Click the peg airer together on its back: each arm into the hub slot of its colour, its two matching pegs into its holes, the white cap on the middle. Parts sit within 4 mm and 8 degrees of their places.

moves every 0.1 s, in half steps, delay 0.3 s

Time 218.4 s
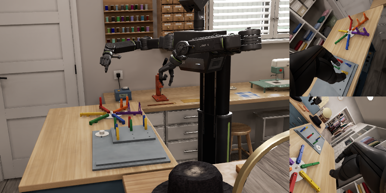C514 R435575720483589457512459410012t513522604i512557606m505537562r492534555l482532550e498541800 L525579621500600500593500464012t513478605i512443606m506463562r491467556l482467550e614526581

R532540276508454497500e408544312
R557550277504456490500e431558307
R581560287501460484500e456568310
R600564302496464480500e479576320
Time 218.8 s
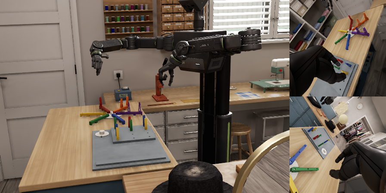C514 R429576691489593466538472412012t513522604i512557606m505537562r492534555l482532550e475538776 L525579621500600500593500464012t513478605i512443606m506463562r491467556l482467550e614526581

R612564324496468478500e499580333
R618562348496472475500e517580352
R615556372496476475500e528574370
R606550397496480475500e534566391
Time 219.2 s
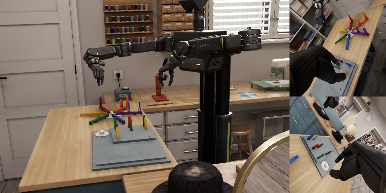C514 R441586652507594467557469424012t513522604i512557606m505537562r492534555l482532550e466551740 L525579621500600500593500464012t513478605i512443606m506463562r491467556l482467550e614526581

R593542420497486479500e532554410
R572532444499490483500
R550520465499494489500
hold
